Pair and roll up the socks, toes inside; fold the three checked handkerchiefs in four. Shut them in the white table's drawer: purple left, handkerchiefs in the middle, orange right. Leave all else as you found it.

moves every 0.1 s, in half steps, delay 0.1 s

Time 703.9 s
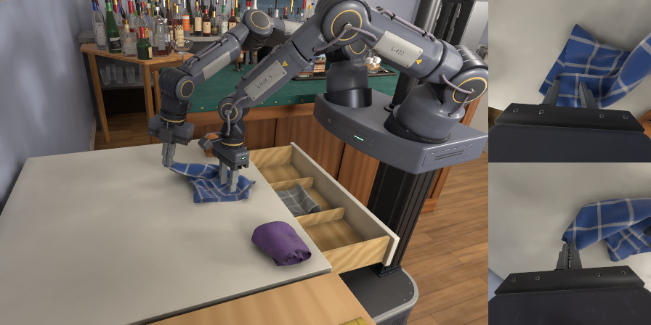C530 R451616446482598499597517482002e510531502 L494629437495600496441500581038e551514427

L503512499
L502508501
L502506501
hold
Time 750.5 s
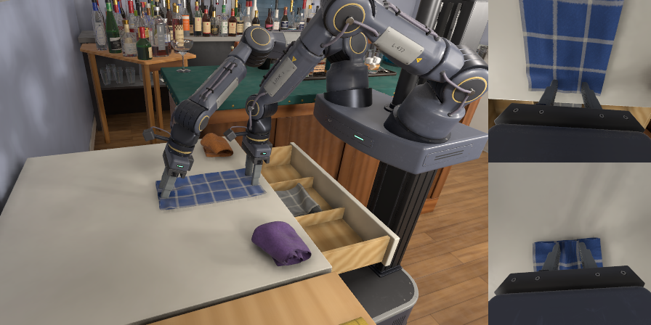C530 R450631432464593488468500595037e511542497 L512631453493600498468500595046e553510427

hold
hold
R502500507 L500502506
R499500513500500500490 L499502515500500500490
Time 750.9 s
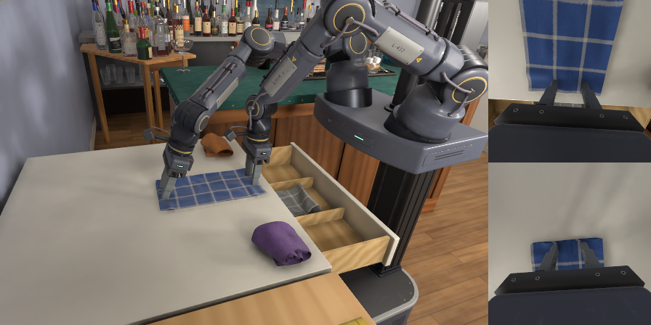C530 R450631432464593488468500595046e511541497 L512631454493600498468500595046e553510427

R495500518500500500490 L497502520500500500490
R494500521500500500490 L496502522500500500490
R493500523500500500490 L494502521500500500490
R496500522500500500510 L497502520500500500510
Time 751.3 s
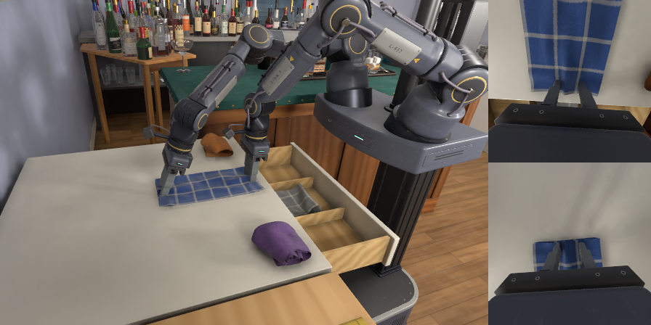C530 R448631436464593488468500595036e510541499 L511632457494600498468500595035e552510430

R496500522 L497502520
R494500521 L496502522
R493500523e494504517 L494502521
R496500522e493506519 L495502519e495512507
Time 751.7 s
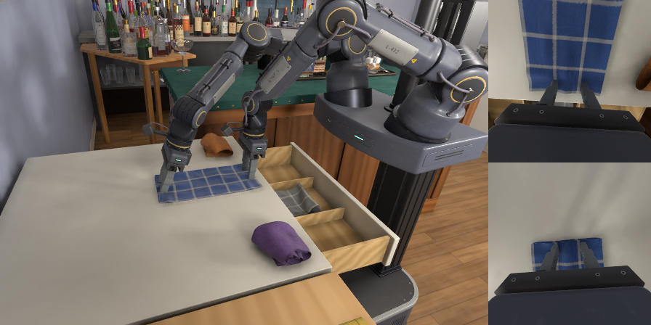C530 R447631440464593488468500595046e509539503 L509632462494600498468500595046e551511432

R497500520 L496502522e495512507
R497500520 L497500520
R496500516 L496502516
R498500510 L498502510
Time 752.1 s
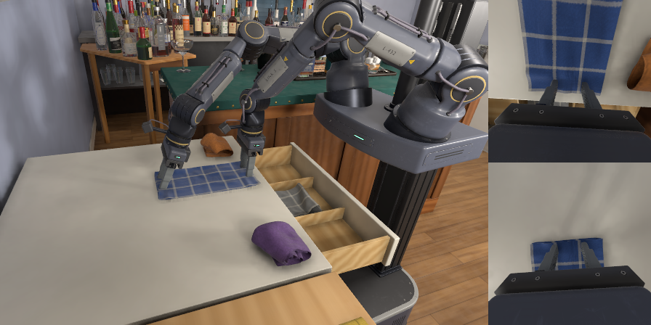C530 R446631444465593488468500595046e508539507 L507632466494600498468500595046e551513435

R500500506
hold
hold
hold
R502494501 L502494501
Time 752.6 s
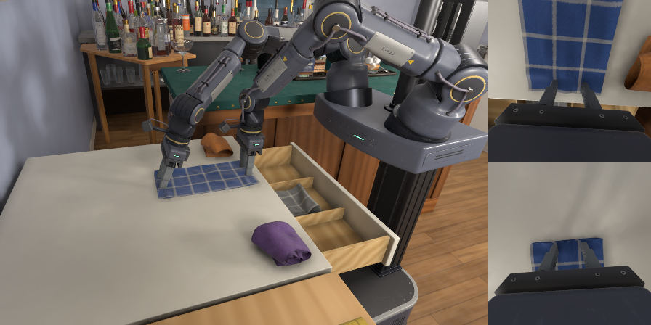C530 R445631445465593488468500595046e508539507 L507632466494600498468500595046e550513435

R502486501 L503486499
R504476501 L503476497
R505470504500498500500 L504470495499502502500
R503468508502488501500 L502470490499514502500
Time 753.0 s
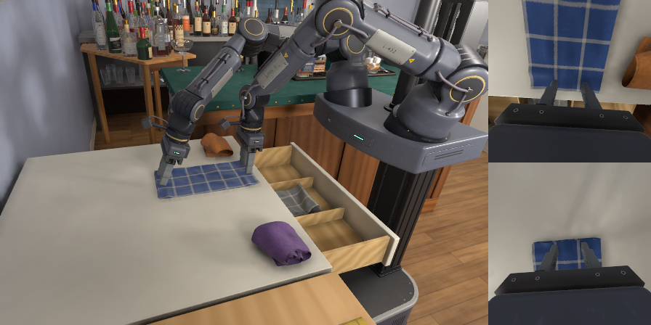C530 R446627446465593488467500595046e508535509 L508627466493600498468500595046e552510434

R504470512503476499500 L501474485500526500500
R504472517501470496500 L502476477500532500500
R505474521501468496500 L499476468501536503500
R505474526503468497500 L500478461502536501500
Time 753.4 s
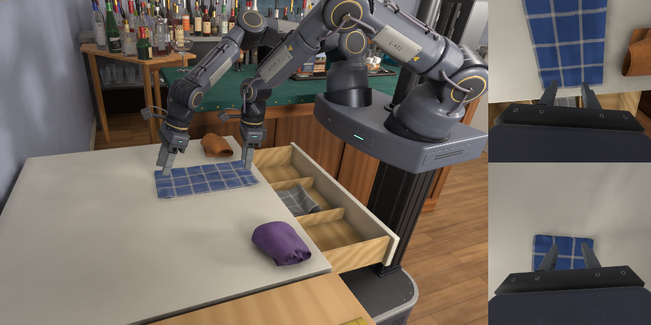C530 R446622449469593483452500587046e507532514 L507623462492600499487500599046e553507430

R506476530503468497500 L499478459500536500500
R505478532503470497500 L497480458499534502500
R509480533503468497500e496504544 L497482456499536502500
R510482530501468496500 L495484457500536500500
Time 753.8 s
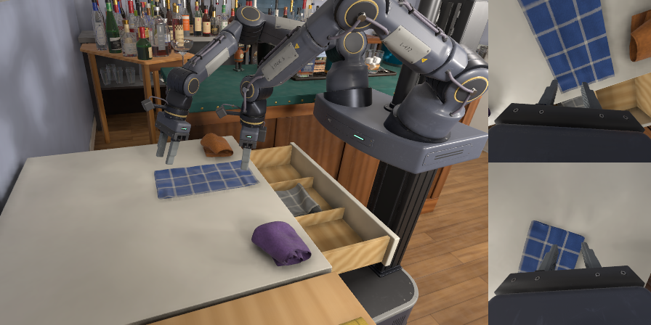C530 R447617456476595478430499571046e506530526 L506618452492600502518500598046e557505417

R513486528501468496500 L492488460500536500500
R514490525503468497500 L489492468500536500500
R516494521503468497500 L488494476499534502500
R520496516505466498500 L484496481499532502500
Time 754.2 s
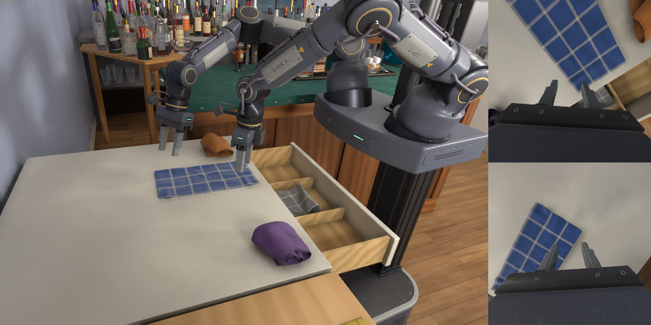C530 R449615461484596475415500553046e505531533 L504616445492600504543500590046e559508409

R521498517507466498500 L482498485500532500500
R525500514505464498500 L480502486498532499500
R525502514505464498500 L480502486498532499500e494532483
R526502516506466500500 L480500486500530500500
